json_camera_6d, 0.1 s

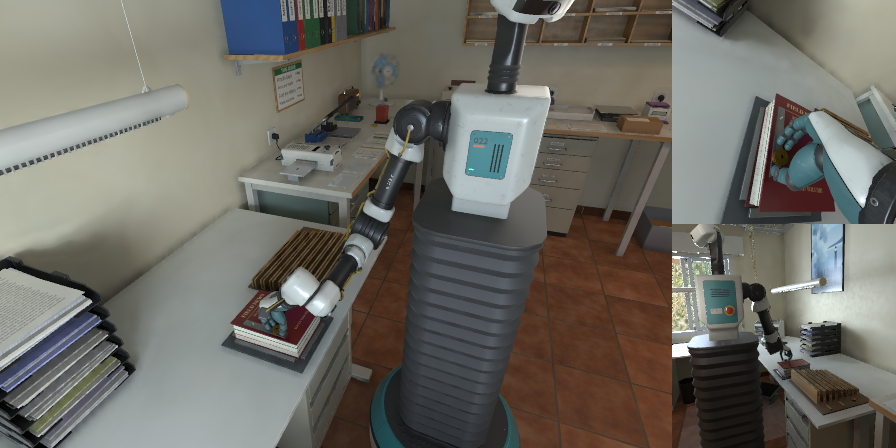R -168 288 1031, 4 86 51, -77 -30 57, 31, tips 13 23 124, 23 69 125, 5 69 125, -10 42 58, -22 41 52. Base. Camera 864, -4 -86 -51
{"arm": {"position": [-0.168, 0.288, 1.031], "rotation": [-0.640, 0.411, -0.649, -0.767, -0.301, 0.567], "gripper": 0.031, "thumb": [0.013, 0.023, 0.124], "index": [0.023, 0.069, 0.125], "middle": [0.005, 0.069, 0.125], "ring": [-0.010, 0.042, 0.058], "little": [-0.022, 0.041, 0.052]}, "base": [0.000, 0.000, 0.000]}

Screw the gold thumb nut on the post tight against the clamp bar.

{"arm": {"position": [-0.168, 0.288, 1.032], "rotation": [-0.197, 0.507, -0.839, -0.980, -0.074, 0.185], "gripper": 0.032, "thumb": [0.015, 0.023, 0.124], "index": [0.023, 0.070, 0.125], "middle": [0.006, 0.070, 0.125], "ring": [-0.010, 0.039, 0.062], "little": [-0.021, 0.039, 0.058]}, "base": [0.000, 0.000, 0.000]}
